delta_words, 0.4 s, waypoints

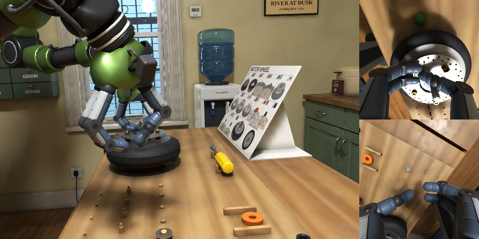R -76 115 413, 0 100 0, -81 0 -59, 16, tips 0 -17 130, 12 16 131, -12 16 131. L -129 180 814, 0 100 0, 98 0 -22, 0, tips 0 7 127, 12 -4 128, -12 -5 129. Base. Camera 284, -1 18 98, 100 4 0

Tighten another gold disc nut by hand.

R right 0 tipaway 0 open 1t500501500i500500500m500500500 L left 2 up 2 ccw 6t500501501i500496501m500497501 B500500500
